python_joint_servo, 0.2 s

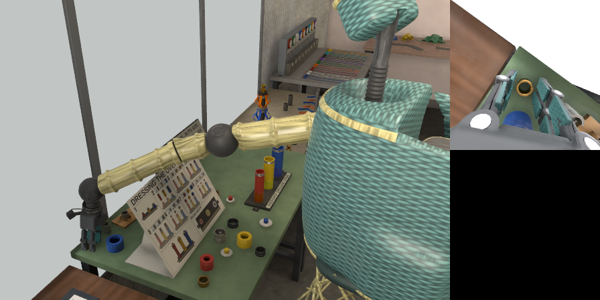R joints 78 -23 60 27 -73 -60 19, 876 346 26, 11 10 -99, 50 -86 -3, 42. Torso joints 832. Base. Camera -237 1031 1064, 52 -71 -47, -81 -59 0
arm.servo_j([1.366, -0.393, 1.044, 0.466, -1.273, -1.055, 0.335])
arm.gripper.move(0.042)
torso.move(0.832)
base.move(0.000, 0.000, 0.000)

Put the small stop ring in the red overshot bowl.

arm.gripper.move(0.021)
